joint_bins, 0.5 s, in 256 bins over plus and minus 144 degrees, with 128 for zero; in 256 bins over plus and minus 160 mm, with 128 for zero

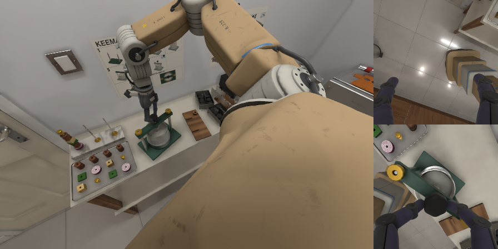R joints 111 37 -125 99 -66 13 -146, 407 -311 206, 0 0 -100, 44 -90 0, 34, tips 0 -26 145, 0 25 146. L joints -23 140 17 110 -57 36 -130, 346 418 345, 0 0 -100, 0 -100 0, 126, tips 0 75 146, 0 -74 147. Torso joints 647. Base. Head -56 52. Camera 58 -62 660, 34 -51 -79, -83 -56 0

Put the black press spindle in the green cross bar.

125 129 133 127 124 127 157 40 128 128 128 128 128 128 128 128 128 128 128 128 128 255 128 128 128 128 128 128 128 128 128 128 128 128
